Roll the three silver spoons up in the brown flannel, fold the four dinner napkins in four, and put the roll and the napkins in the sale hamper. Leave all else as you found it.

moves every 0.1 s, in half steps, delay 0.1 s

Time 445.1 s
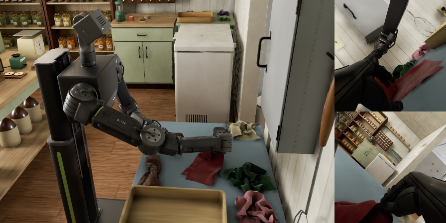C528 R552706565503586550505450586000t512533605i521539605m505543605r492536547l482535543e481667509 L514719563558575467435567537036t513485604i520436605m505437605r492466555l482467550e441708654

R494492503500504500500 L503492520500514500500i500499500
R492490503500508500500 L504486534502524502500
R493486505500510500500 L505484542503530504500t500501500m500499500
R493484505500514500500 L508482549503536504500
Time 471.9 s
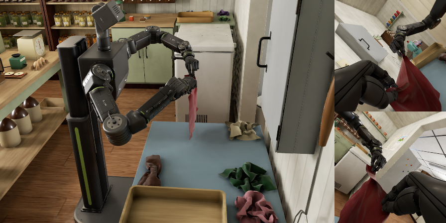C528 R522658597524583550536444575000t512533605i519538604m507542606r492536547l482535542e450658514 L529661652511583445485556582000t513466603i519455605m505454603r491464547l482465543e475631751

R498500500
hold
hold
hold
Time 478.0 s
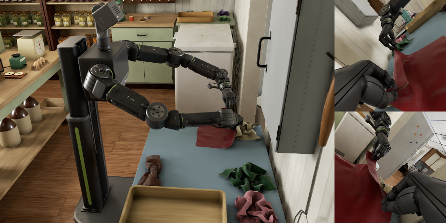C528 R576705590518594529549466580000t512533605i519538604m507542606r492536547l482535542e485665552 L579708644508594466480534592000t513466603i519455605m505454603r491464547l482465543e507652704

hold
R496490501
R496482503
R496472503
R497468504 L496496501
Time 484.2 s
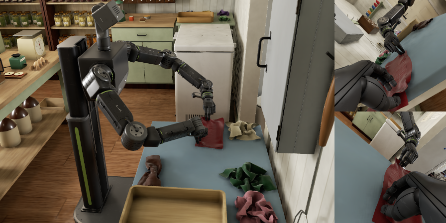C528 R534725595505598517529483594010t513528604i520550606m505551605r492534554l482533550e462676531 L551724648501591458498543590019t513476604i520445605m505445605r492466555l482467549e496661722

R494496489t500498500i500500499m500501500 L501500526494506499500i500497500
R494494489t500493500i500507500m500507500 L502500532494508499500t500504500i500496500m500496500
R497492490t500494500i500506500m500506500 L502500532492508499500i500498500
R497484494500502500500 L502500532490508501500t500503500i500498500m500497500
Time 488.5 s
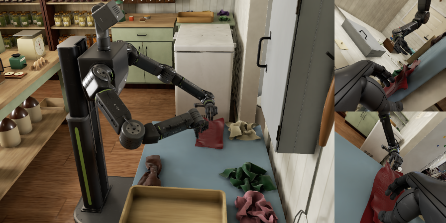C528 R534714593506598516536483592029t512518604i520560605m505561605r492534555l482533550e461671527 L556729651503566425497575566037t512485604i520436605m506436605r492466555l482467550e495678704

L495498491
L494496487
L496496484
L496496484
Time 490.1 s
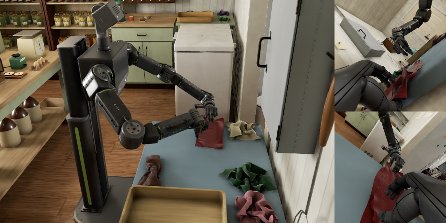C528 R534714593506598516536483592029t512518604i520560605m505561605r492534555l482533550e461671527 L555727645504566425497575566032t513482604i520438605m506438605r492466555l482467550e494678707

L497494508t500496500i500505500m500505500
L497494508i500505500m500505500
L497496508t500497500i500505500m500505500
L497496506t500497500i500504500
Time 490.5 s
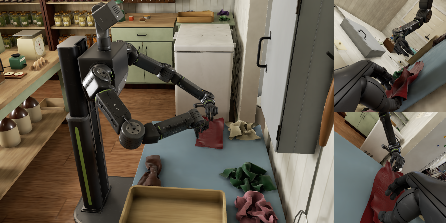C528 R534714593506598516536483592029t512518604i520560605m505561605r492534555l482533550e461671527 L555727646504566425497575566022t513478604i520444605m506444605r492466555l482467550e494677708

Lt500496500
Lt500499500
Lt500495499i500503499m500503499r500500499l500500499
Lt500501500i500501500m499500500r500500501l500500501
Lt500496499i500502499m500502499r500500499l501500500
Lt501493498i499503499m500503499r500500498l501500498
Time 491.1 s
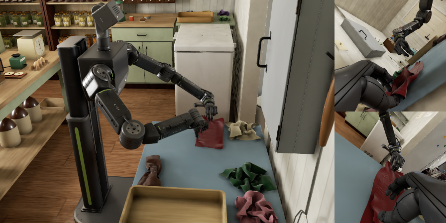C528 R534714593506598516536483592029t512518604i520560605m505561605r492534555l482533550e461671527 L555726647504566425497575566013t513474604i520449605m505448605r492466555l482467550e494677709

Lt500498501i500500501m500501501r500500501l501500500
Lt500499501i500502501m500503501r500500501l500500501
Lt499500502i501502501m500503501
Lt500496500i500505500m500505500
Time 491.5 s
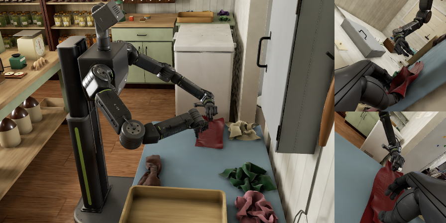C528 R534714593506598516536483592029t512518604i520560605m505561605r492534555l482533550e461671527 L555726647504566425497575566008t513471604i520450606m505451605r492466555l482467550e494677709

Lt500495500i500506500m500505500
Lt500494500i500506500m500505500
Li500506499m500505500
Lt500494500i500507498m500506499
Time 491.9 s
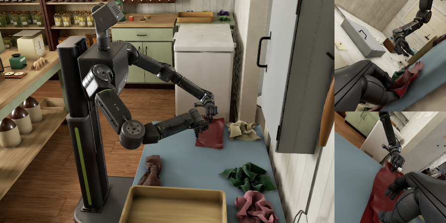C528 R534714593506598516536483592029t512518604i520560605m505561605r492534555l482533550e461671527 L555726647504566425497575566000t513468605i520456606m505455606r492466555l482467550e494677709

Lt500491499m500507499
Lt500490497i498504498m499505497
Lt501484495i497507497m499508496r500500498l500500498
Lt501479493i496509496m498511494
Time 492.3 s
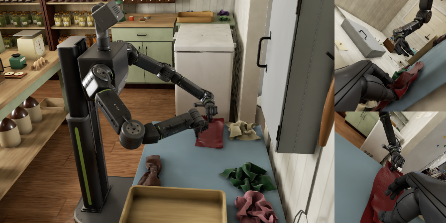C528 R534714593506598516536483592029t512518604i520560605m505561605r492534555l482533550e461671527 L555726647504566425497575566000t512468606i521458606m506456607r492466555l482467550e494677709

Lr500500497l501500498
Ll501500498
Lt502481494m501511495r500500498
Lr500500498l500500498
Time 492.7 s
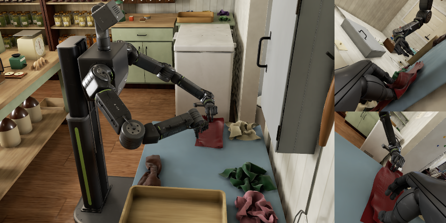C528 R534714593506598516536483592029t512518604i520560605m505561605r492534555l482533550e461671527 L555726647504566425497575566000t512467606i522457606m503457606r492466552l483467548e494677709

Lr500500498l500500498
Lr500500498
Lr500500498l500499498
Rt500499500i500501500 L498498500r500500498
R504494499 L498492500502502500500r500499498l500499498
R510488501500502500500i500502500m500501500 L498484498504502499500
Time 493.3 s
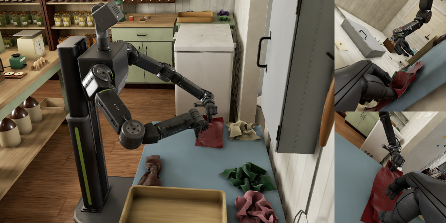C528 R534714593506598516536483592030t512518604i520560605m505561605r492534555l482533550e461671527 L555726647504566425497575566000t514467606i522457606m508457607r492466549l482466544e494677709

R520478501t500499500 L497472496506504499500l500499499
R529472502500504500500t500498500m500502500 L495464495508504499500r500499499
R535470504500504500500 L495456493510504499500
R539470505500506500500i500501500 L494454489512506500500
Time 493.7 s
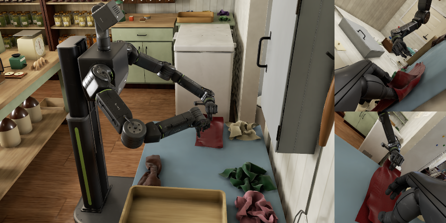C528 R537712593506598516537483591032t512517604i520562605m505562605r492534555l482533550e463671528 L555724646503568426498574568000t514467606i522457606m507457607r492465548l482465543e494675712

R543472504m500501500 L496454484514506500500r499499499
R547474506500506498500t501499500i500502500m500501500 L495454480514506500500e514456516
R551476505500506498500i500501500 L495456474516504500500
R555480507t500498500i500501500m500501500 L494456471516504500500
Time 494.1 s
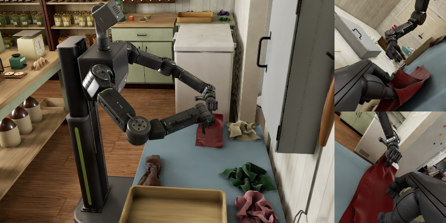C528 R544708593506599516539483590035t512516604i520563605m505563605r492534555l482533550e468669531 L555717644501573431500569573000t514467606i522457606m507457607r491464547l482465543e495670716

R555482507498504500500m500501500 L493458465518504500500
R554484509498504500500i500501500m500501500 L493460461518504500500
R550486510 L495464458520506499500
R546488510m500501500 L492468455522506499500
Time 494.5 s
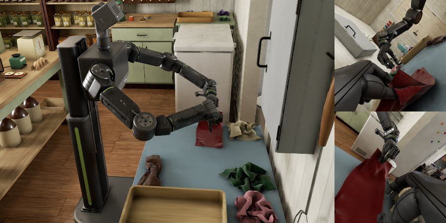C528 R552705594507599515541483590038t512514604i520564605m505564605r492534555l482533550e474667536 L554711640499579438501562579000t514467606i522457606m507457607r491464547l482465543e498663718

R541490509 L492470451524508499500
R539490507t500499500i500501500 L493472448524508499500
R533492508 L494476450522508497500
R525494507 L493480459520506497500
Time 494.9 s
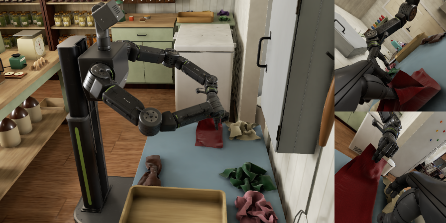C528 R559703596507599515542483589039t512514604i520565605m505565605r492534555l482533550e479666542 L553707633497585448505552585000t514467606i522457606m507457607r491464547l482465543e501656716

R517496504 L494486471514504498500
hold
hold
hold
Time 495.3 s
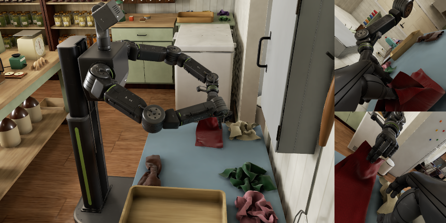C528 R563703596507599515542483589039t512513604i520565605m505565605r492534555l482533550e482664546 L553705628497590456507545589000t514467606i522457606m507457607r491464547l482465543e504652712

hold
R505498495502502500500 L496496488506500499500
R513498492502504500500 L495494476512502500500
R524498485502506498500 L491492461520504499500
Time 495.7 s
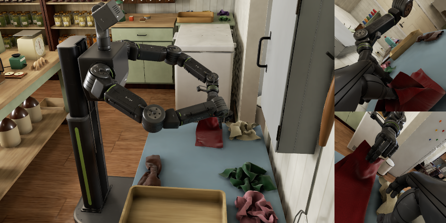C528 R564703596507599515542483589039t512513604i520565605m505565605r492534555l482533550e482664546 L553705627497590457508543590000t514467606i522457606m507457607r491464547l482465543e504651712

R530498482502508498500 L490492453526504499500
R533498477500510498500 L489492445530504496500
R535498477500512500500 L490492443530504496500
R535498477500512500500 L490496439530502496500
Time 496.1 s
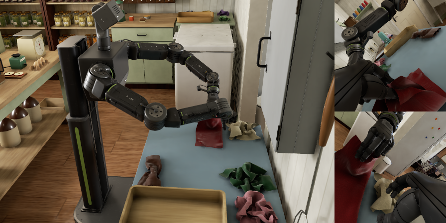C528 R569703593508598516546482587039t512513604i520565605m505565605r492534555l482533550e484663548 L552704620497595469510531595000t514467606i522457606m507457607r491464547l482465543e507646706

R535500477500512500500 L490502439530502496500
R533502477500510498500 L490510437530500496500
R533502477500510498500 L488516437528500496500
R528504480500508498500 L489516443524500497500
